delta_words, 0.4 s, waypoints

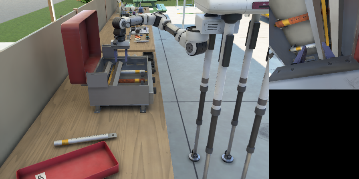R -99 486 1375, 0 100 0, -100 0 3, 53. Base. Camera 674, -1 45 89, 100 3 0

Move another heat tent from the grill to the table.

R left 28 down 5 near 97 tipaway 0 B500500500
